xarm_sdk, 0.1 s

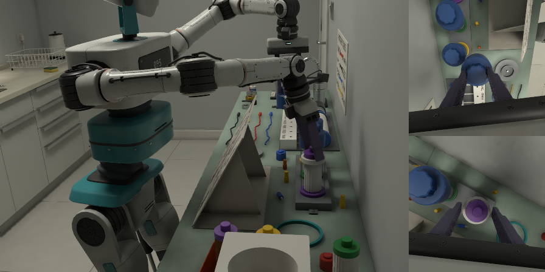R 584 58 957, 23 12 -97, 48 -88 0, 72. L 469 302 1079, 0 0 -100, -97 -26 0, 47. Base. Camera 733 -1151 1444, -35 88 -33, 94 34 -7
right.set_servo_cartesian([583.8, 58.0, 957.5, 179.8, -14.9, 29.0])
right.set_gripper_position(477)
left.set_servo_cartesian([468.7, 301.7, 1078.7, -179.9, 0.0, -74.8])
left.set_gripper_position(310)
base.move(0.0, 0.0, 0.0)

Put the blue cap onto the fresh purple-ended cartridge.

right.set_servo_cartesian([583.3, 57.9, 956.9, 179.8, -14.8, 29.1])
left.set_servo_cartesian([468.4, 301.6, 1078.5, -179.8, 0.1, -74.9])
left.set_gripper_position(227)
base.move(-0.1, 0.0, 0.0)
